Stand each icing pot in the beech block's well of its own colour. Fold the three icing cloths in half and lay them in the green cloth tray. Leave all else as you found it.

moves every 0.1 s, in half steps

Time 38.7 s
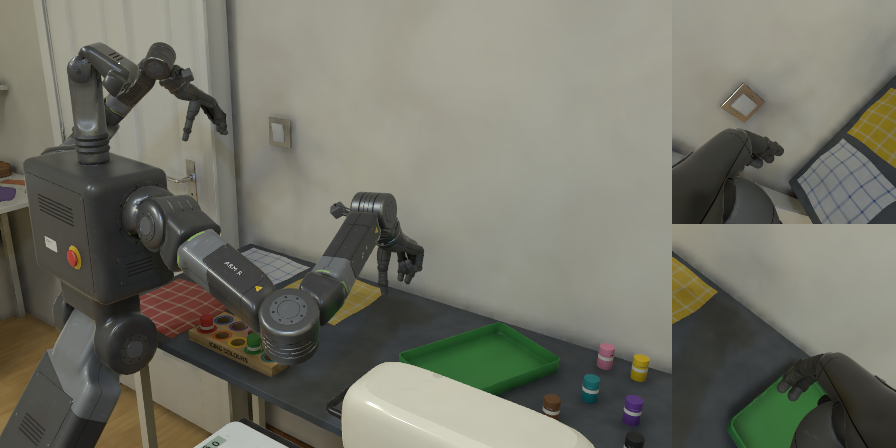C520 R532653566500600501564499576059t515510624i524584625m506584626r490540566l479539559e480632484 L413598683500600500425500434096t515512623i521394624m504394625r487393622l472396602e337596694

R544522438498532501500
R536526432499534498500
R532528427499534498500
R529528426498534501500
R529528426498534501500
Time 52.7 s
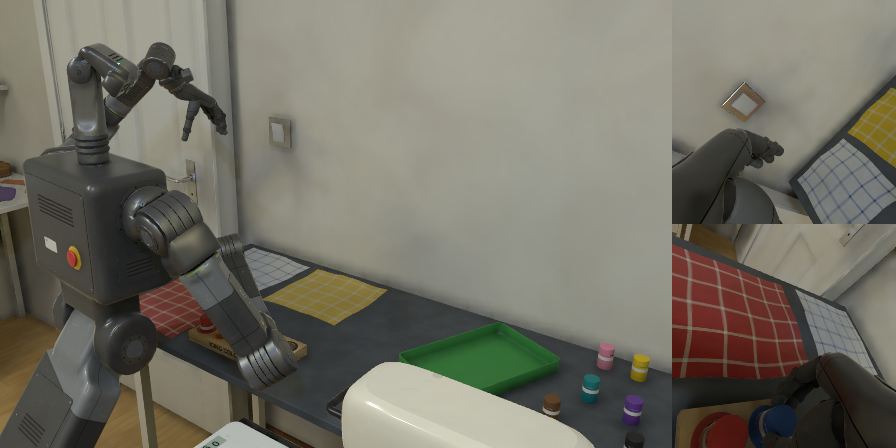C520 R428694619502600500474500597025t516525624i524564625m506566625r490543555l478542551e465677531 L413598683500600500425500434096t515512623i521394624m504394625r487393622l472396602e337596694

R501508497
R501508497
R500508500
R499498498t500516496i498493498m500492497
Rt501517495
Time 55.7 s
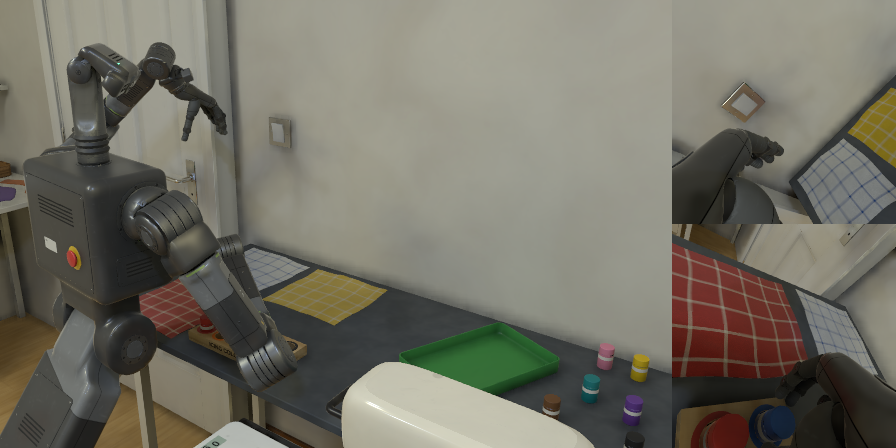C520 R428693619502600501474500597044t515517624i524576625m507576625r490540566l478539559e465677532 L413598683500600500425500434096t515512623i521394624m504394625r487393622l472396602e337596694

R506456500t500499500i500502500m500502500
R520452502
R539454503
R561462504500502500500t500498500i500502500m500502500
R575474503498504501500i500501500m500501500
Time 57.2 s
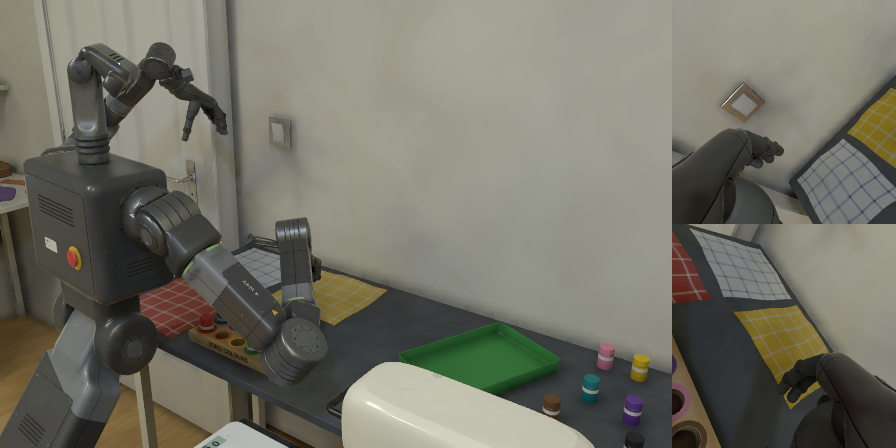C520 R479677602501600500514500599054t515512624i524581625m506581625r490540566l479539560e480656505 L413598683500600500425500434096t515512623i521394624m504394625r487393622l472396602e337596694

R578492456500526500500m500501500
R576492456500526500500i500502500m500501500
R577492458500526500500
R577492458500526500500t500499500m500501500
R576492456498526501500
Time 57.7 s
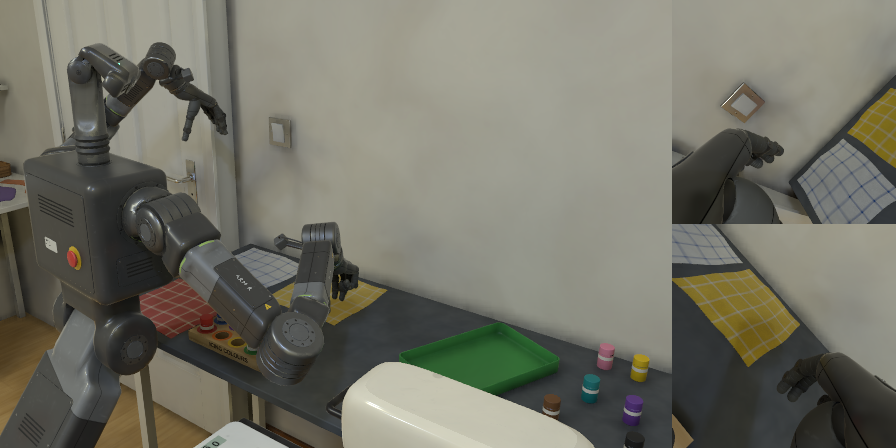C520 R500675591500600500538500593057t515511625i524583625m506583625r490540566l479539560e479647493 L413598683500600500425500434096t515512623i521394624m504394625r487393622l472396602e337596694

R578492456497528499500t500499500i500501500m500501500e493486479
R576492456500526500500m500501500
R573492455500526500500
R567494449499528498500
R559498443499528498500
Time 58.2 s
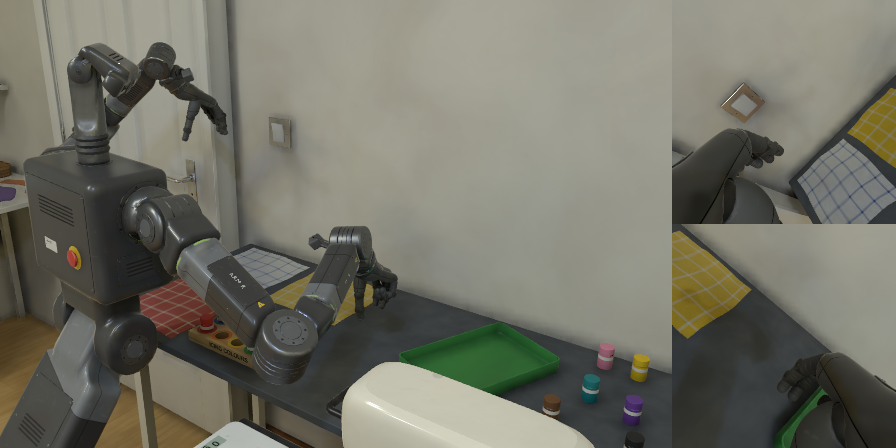C520 R520673578500600500560500580059t515510625i524584625m506584625r490540566l479539560e477643488 L413598683500600500425500434096t515512623i521394624m504394625r487393622l472396602e337596694

R536500458500520500500
R513498483
hold
hold
hold
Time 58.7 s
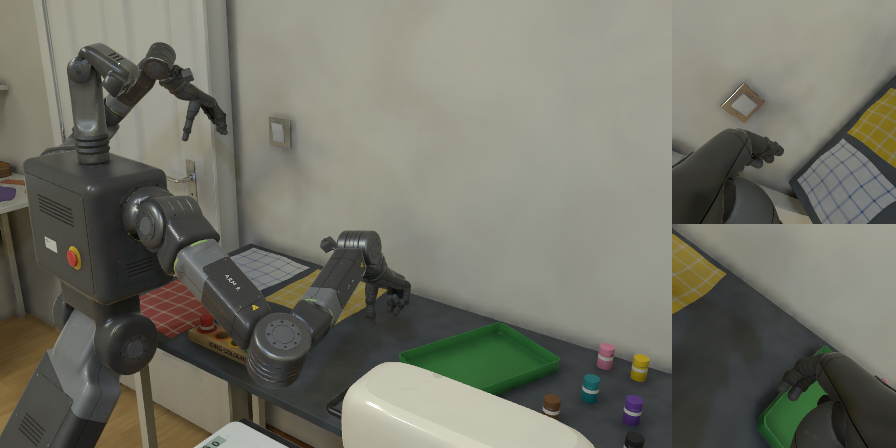C520 R525673572500600500567500574059t515510625i524584625m506584625r490540566l479539560e475644486 L413598683500600500425500434096t515512623i521394624m504394625r487393622l472396602e337596694

hold
hold
R497498503
hold
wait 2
R517500471500512500500
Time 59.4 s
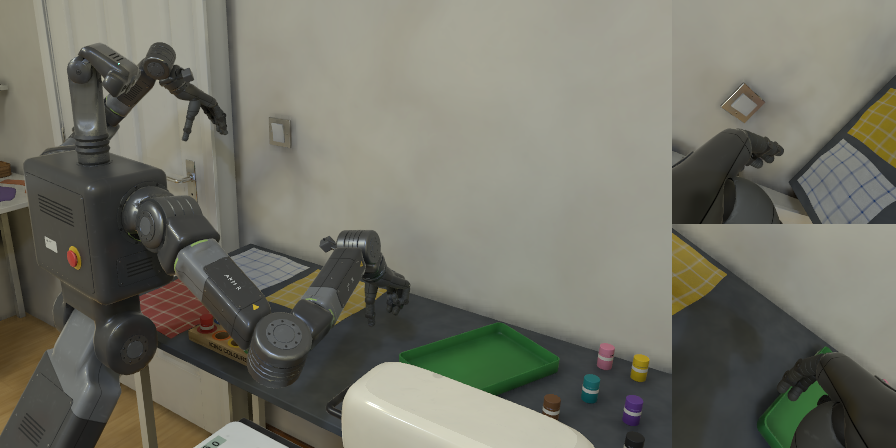C520 R525673573500600500567500575059t515510625i524584625m506584625r490540566l479539560e475644486 L413598683500600500425500434096t515512623i521394624m504394625r487393622l472396602e337596694

R538502438500526500500
R546504425500530500500
R548504424498530501500
R546504427497530499500
R547504428499532498500
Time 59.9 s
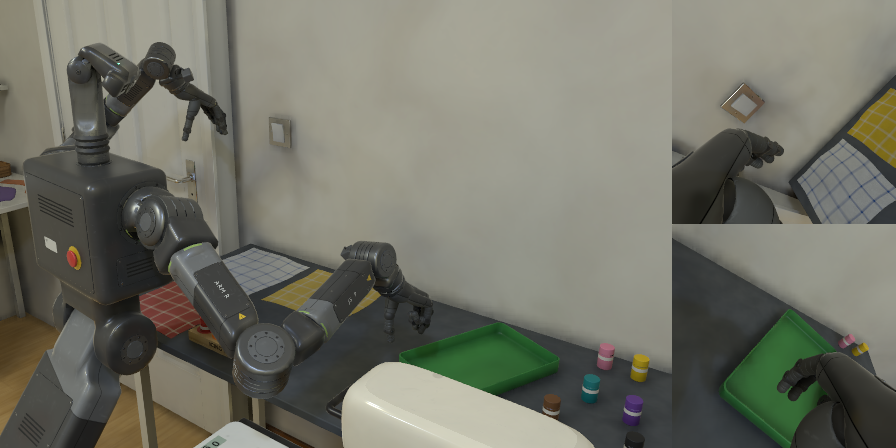C520 R537675554500600500584500555059t515510625i524584625m506584625r490540566l479539560e469647482 L413597683500600500425500434096t515512623i521394624m504394625r487393622l472396602e337596694

R547504428500532500500
R546502427498532501500
R546502427497530499500
R546502427499530498500
R546504427500530500500
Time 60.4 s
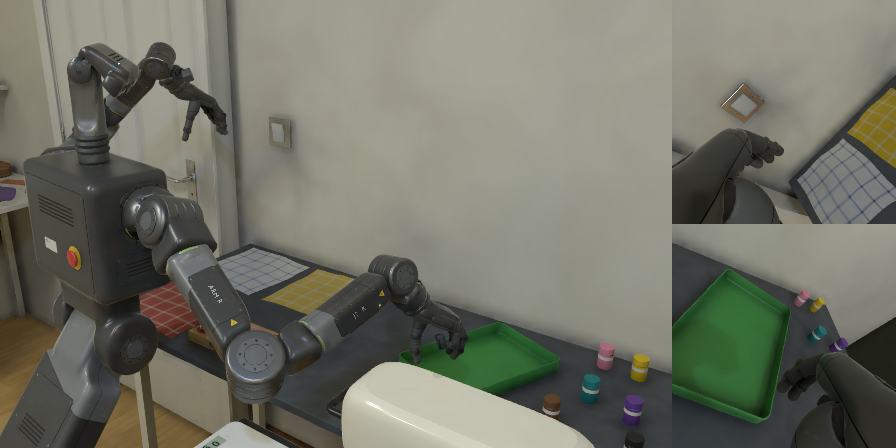C520 R550676534500600500596500528059t515510625i524584625m506584625r490540566l479539560e466648481 L413597683500600500425500434096t515512623i521394624m504394625r487393622l472396602e337596694

R546502427498530501500
R547502428497532499500
R545502429499532498500
R545502429499530498500
R546502427499530498500
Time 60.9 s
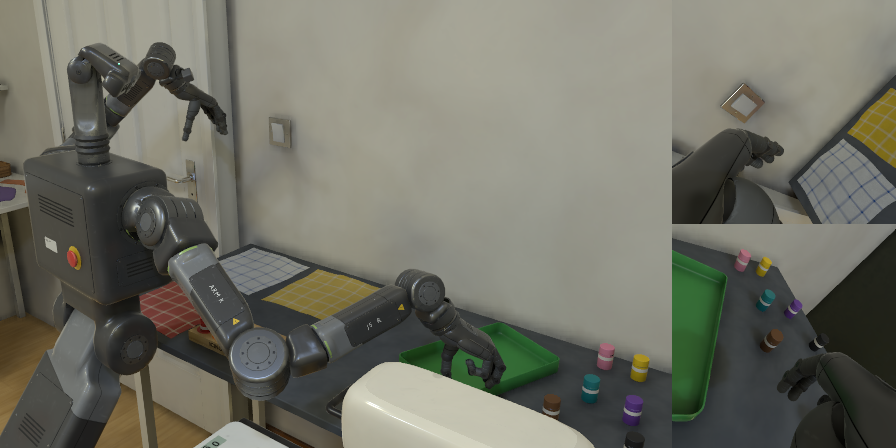C520 R563678514499600501600501500059t515510625i524584625m506584625r490540566l479539560e468647482 L413597683500600500425500434096t515512623i521394624m504394625r487393622l472396602e337596694

R547502428497530499500e522478503
R547502428498530501500
R547502428500530500500
R545504429499530498500
R539512436497524499500
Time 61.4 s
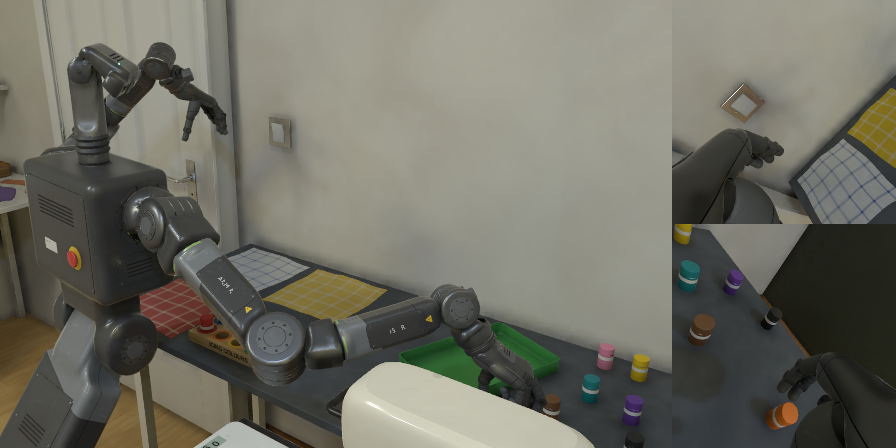C520 R576679494499600501596501472059t515510625i524584625m506584625r490540566l479539560e476641485 L413597683500600500425500434096t515512623i521394624m504394625r487393622l472396602e337596694

R534520446497518499500
R528524458499510498500
R520526472499504498500
R511520483
R506512492
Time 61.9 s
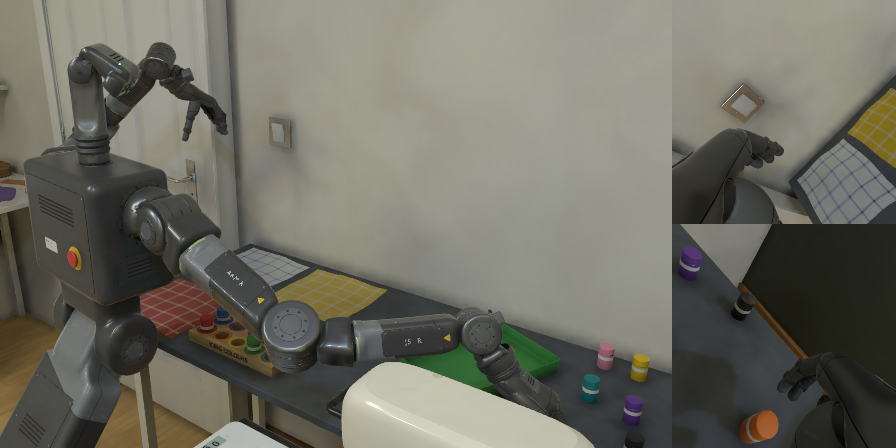C520 R583686483500600500593500464059t515510625i524584625m506584625r490540566l479539560e481639489 L413597683500600500425500434096t515512623i521394624m504394625r487393622l472396602e337596694

R501504497
R500500500
hold
hold
R499504503i500499500
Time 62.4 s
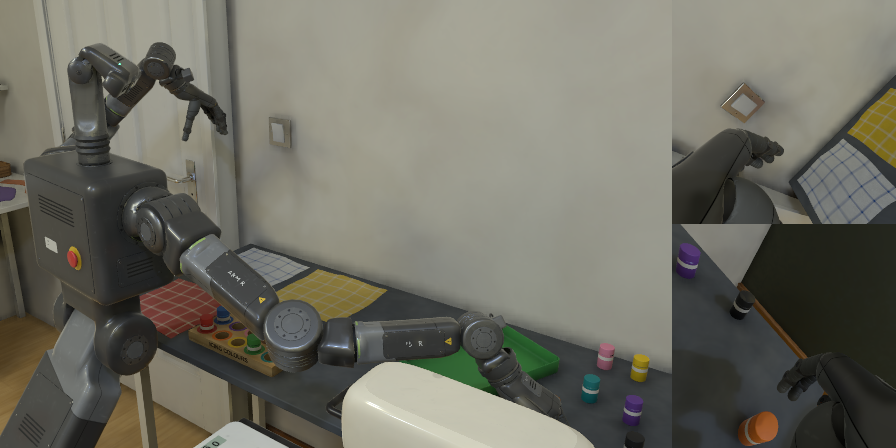C520 R583687483500600500593500464059t515510625i524584625m506584625r490540566l479539560e481639490 L413597683500600500425500434096t515512623i521394624m504394625r487393622l472396602e337596694

R497510503t500503500i500497500m500497500
R497518503t500504500m500498500l500500499
R497526503t500502500m500498500l500500499
R497530503t500501500m500499500
R496528501t500507499i500496500m500496499r500500499l500500499
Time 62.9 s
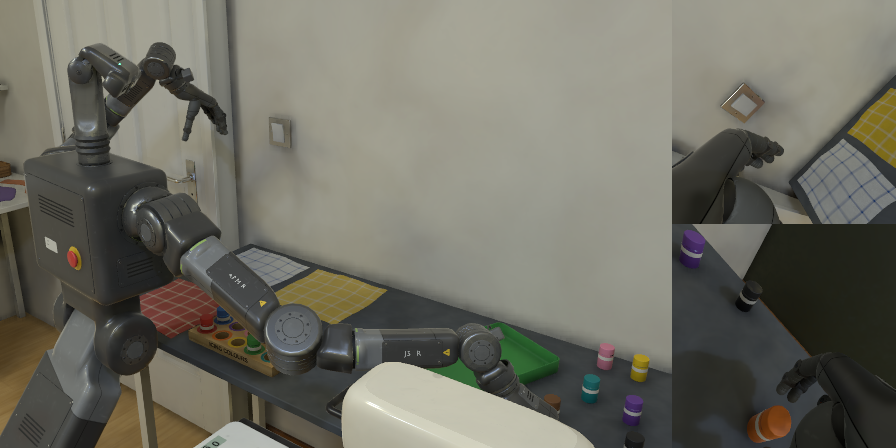C520 R583694483500600500593500464053t515513625i524581625m506581625r490540566l479539559e481641491 L413597683500600500425500434096t515512623i521394624m504394625r487393622l472396602e337596694

R498520501t500501500i500499500m500499500r499500500l500500501
R498510501t500506499i500496500m500496499r500500499l501500500
R498502501t500499500i500499500m500499500r500500501l500500501
hold
R499498503
hold
Rt500502500i500498500m500498500
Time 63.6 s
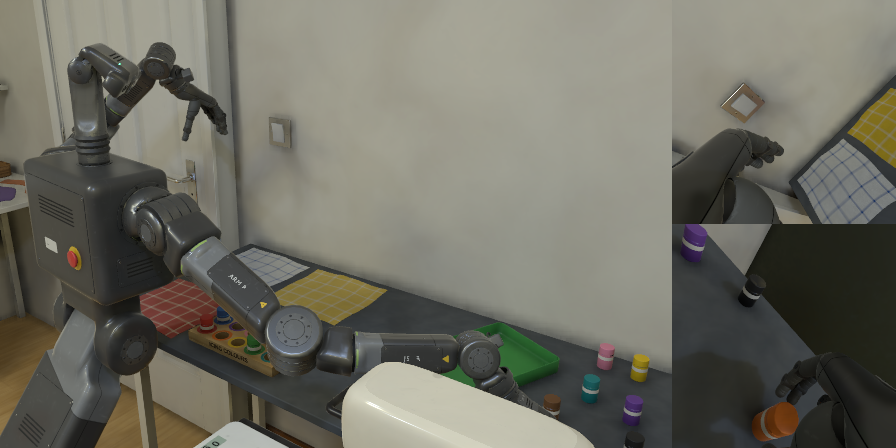C520 R583697483500600500593500464047t515516624i524578625m506578625r490540566l478539560e481643492 L413597683500600500425500434096t515512623i521394624m504394625r487393622l472396602e337596694

Rt500504500i500495500m500496500
Rt500504500
Rt500504500i500496500m500496500
Rt500503500i500496500m500496500
Rt500503500i500496500m500496500
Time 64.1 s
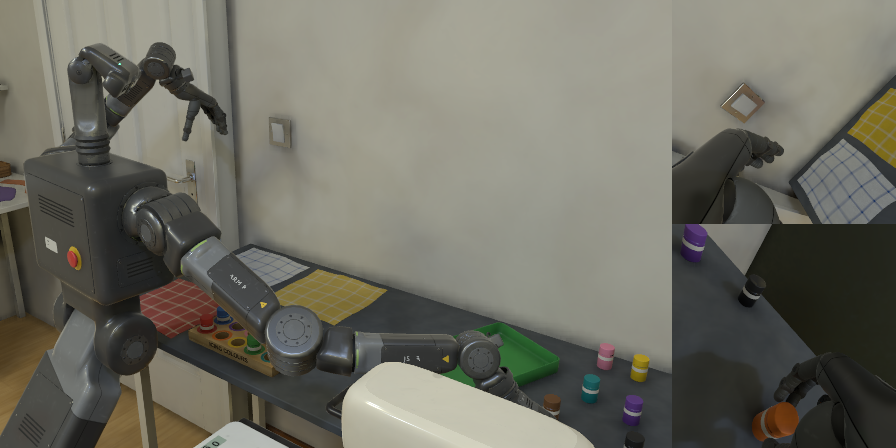C520 R583697483500600500593500464035t515521624i524571625m506572625r490540566l478539560e481643492 L413597683500600500425500434096t515512623i521394624m504394625r487393622l472396602e337596694

Rt500503500i500496500m500496500
Rt500504500i500496500m500496500
Ri500496500m500496500
Rt500504500i500496500m500496500
Rt500499500i500496500m500499500
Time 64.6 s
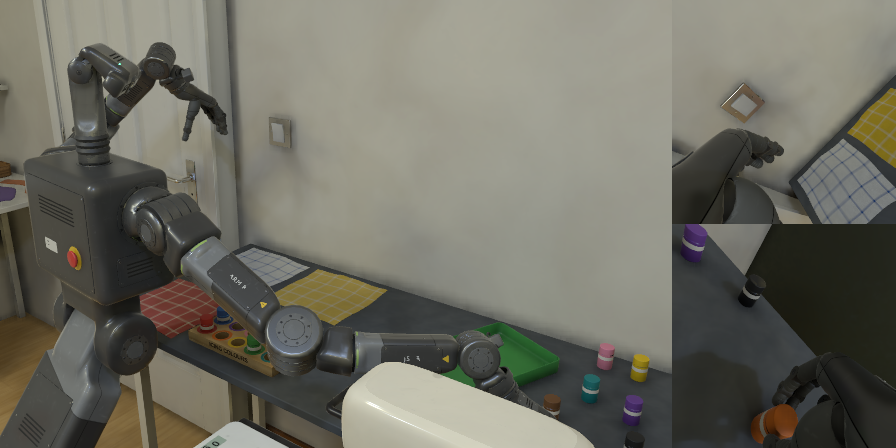C520 R583697483500600500593500464027t515524624i524566625m506567625r490540566l478539560e481642492 L413597683500600500425500434096t515512623i521394624m504394625r487393622l472396602e337596694

Rt499500500i500501500
Rt500507498i500498499m500498499r500500499l501500499
Rt501515497i499496499m500495498r500500497l501500497
Rt502518496i499492498m500492498
Rt502516496m500492497r500500497l501500497
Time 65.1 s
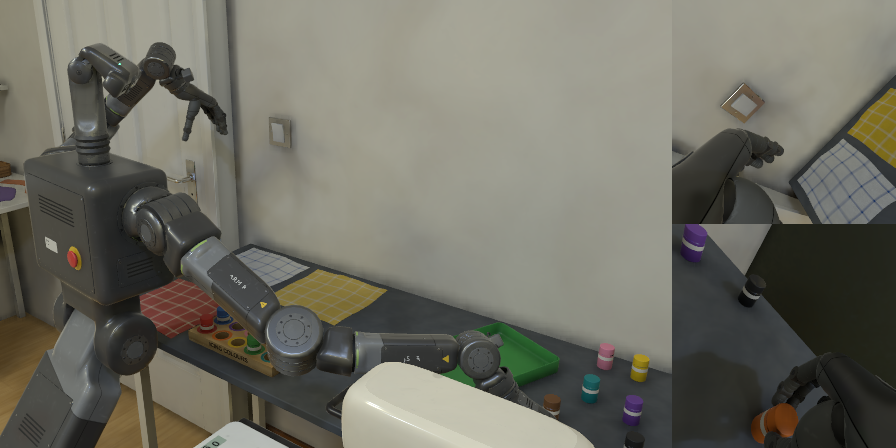C520 R583697483500600500593500464024t515527624i524565625m506567625r490540564l479539557e481642492 L413597683500600500425500434096t515512623i521394624m504394625r487393622l472396602e337596694

Ri499491497m500491497r500500497l501500497
Rr500500497
Rm500491497r500500497l500500498
R498494501i498492498r500500497l500500498
R496486501
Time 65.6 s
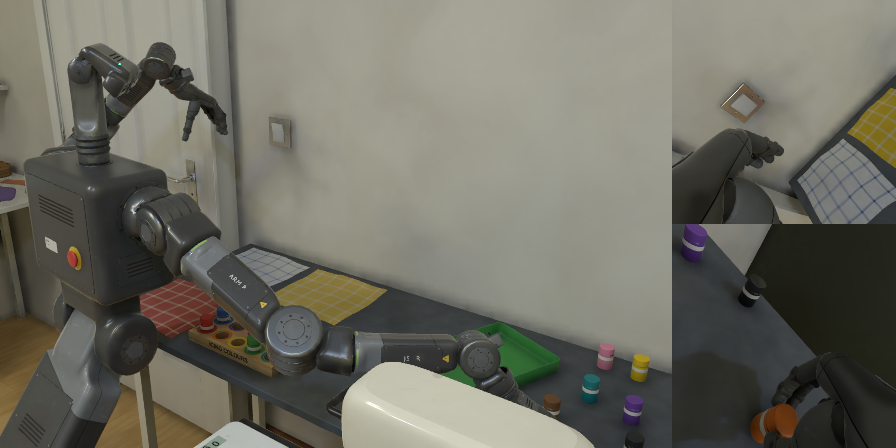C520 R583696483500600500593500464024t515526624i524565625m506567625r490540559l479539554e481642492 L413597683500600500425500434096t515512623i521394624m504394625r487393622l472396602e337596694

R497474503t501516496r500501498l500501498
R495458504
R493446509500498500500
R485442518500494500500i499492498r499501499l500501499
R477446531500488500500
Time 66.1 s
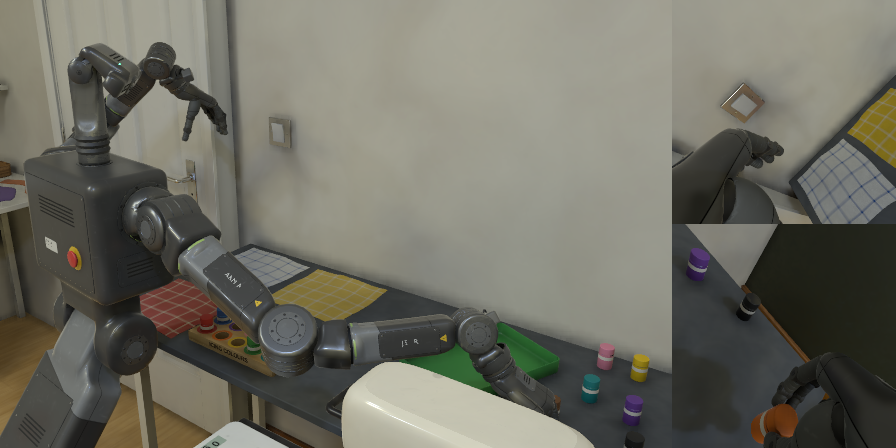C520 R581685486500600500594500467024t515526624i524565625m506567625r490541557l479541552e479640488 L413597683500600500425500434096t515512623i521394624m504394625r487393622l472396602e337596694

R467462550501478502500e476500473
R459478565501472502500r500501499l500501499
R453488572500468500500
R452490574500466500500
R450492575501466502500r500502499
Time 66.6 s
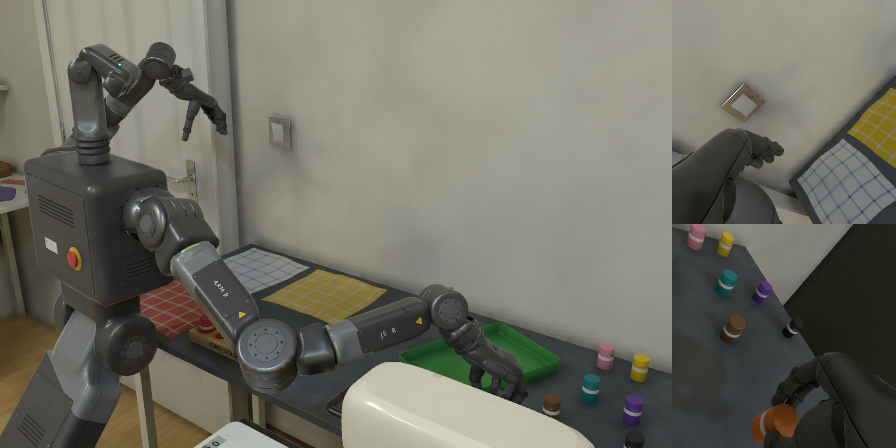C520 R569680504500600499600500494024t515526624i524564625m506567625r490542556l478542551e471644482 L413597683500600500425500434096t515512623i521394624m504394625r487393622l472396602e337596694

R452492576501466502500
R452492576500466500500
R452492576502466499500
R452492574503466501500e487504494
R452494574501466502500e492500494
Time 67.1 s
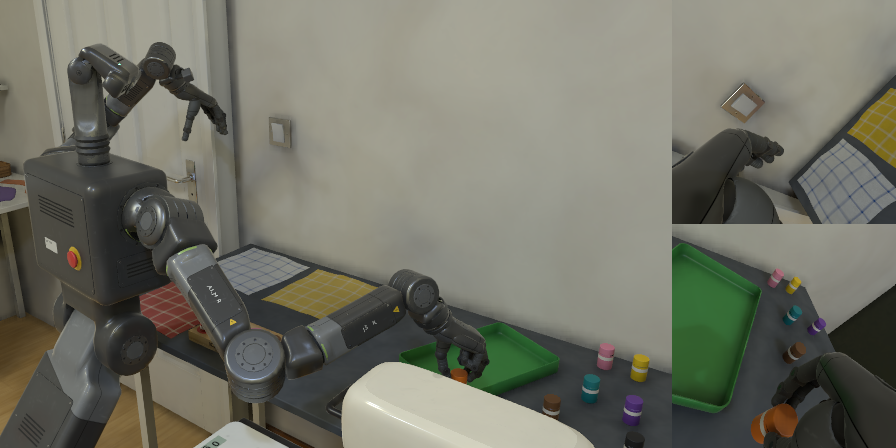C520 R556678523500600500597500525024t515526624i524564625m506567625r490543556l478542551e466647481 L413597683500600500425500434096t515512623i521394624m504394625r487393622l472396602e337596694

R451492577500466500500e495500498
R451492577501466502500
R452492574501466502500
R454492573500466500500
R454492573502468499500
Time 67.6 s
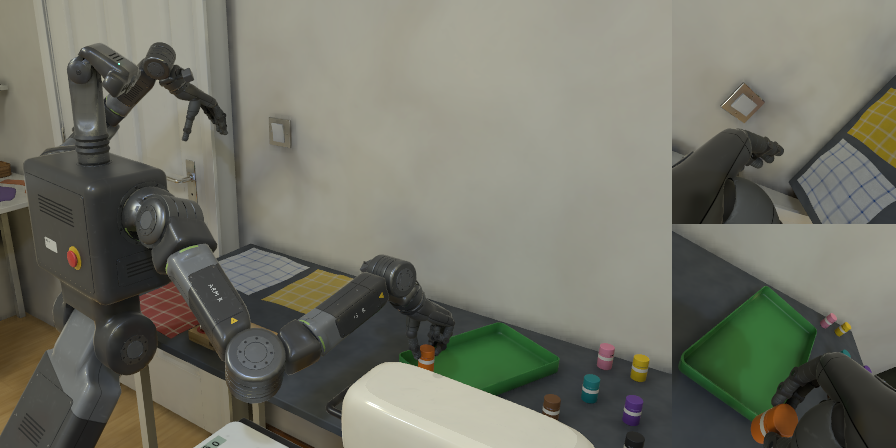C520 R543677543500600499584500554024t515526624i524564625m506567625r490543556l478542551e466647480 L413598683500600500425500434096t515512623i521394624m504394625r487393622l472396602e337596694

R452492576502466499500
R452492576501466502500
R451492577501466502500
R450492575500466500500
R452492574500466500500
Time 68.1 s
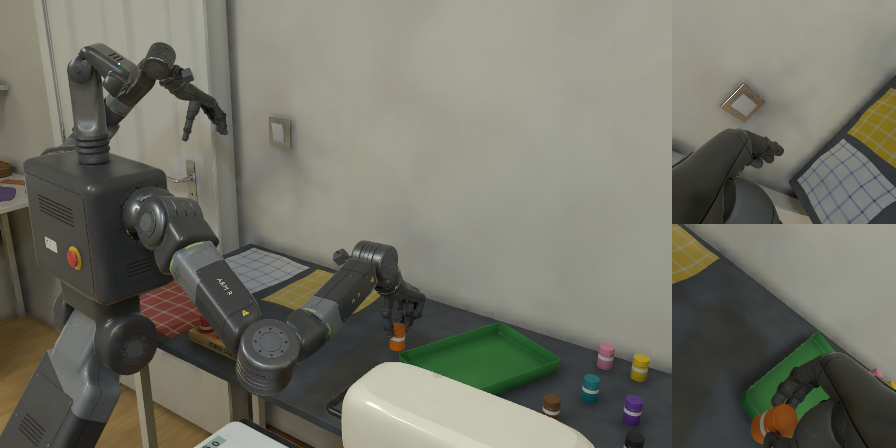C520 R530676563500600499563501578024t515526624i524564625m506567625r490543556l478542551e471645483 L413597683500600500425500434096t515512623i521394624m504394625r487393622l472396602e337596694

R452490574502466499500e532476514
R454492567503470501500
R470496540501482502500
R490496514
hold
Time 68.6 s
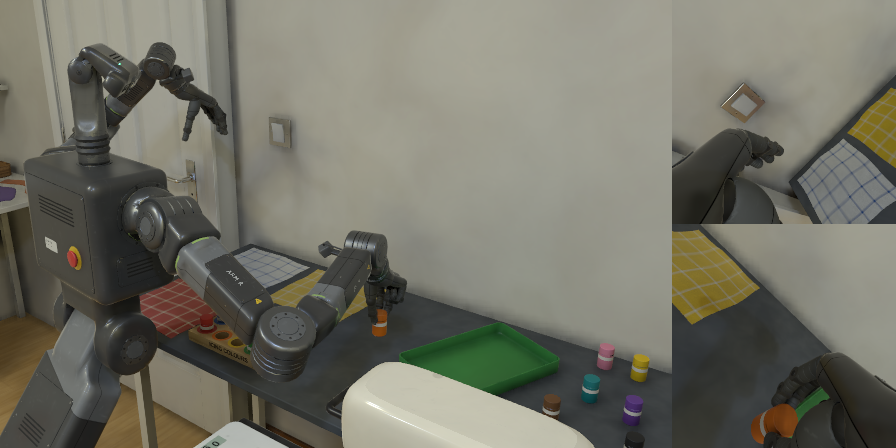C520 R523675575500600499548501588024t515526624i524564625m506567625r490543556l478542551e477640486 L413598683500600500425500434096t515512623i521394624m504394625r487393622l472396602e337596694

R500498500502500499500
hold
R495498504500498500500
R473498520500486500500
R451496536500472500500
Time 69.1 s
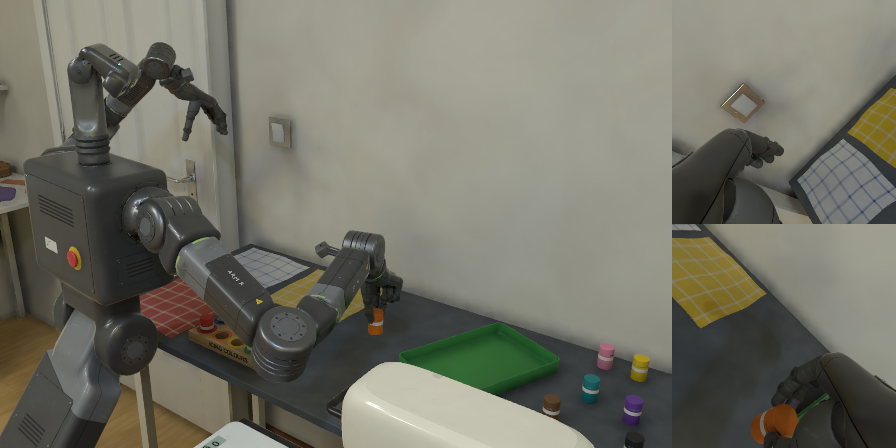C520 R519675577500600500542500591024t515526624i524564625m506567625r490543556l478542551e477641486 L413597683500600500425500434096t515512623i521394624m504394625r487393622l472396602e337596694

R437498539500466500500
R433498532500466500500
R430500524500466500500
R431502522500466500500
R431502522500468500500
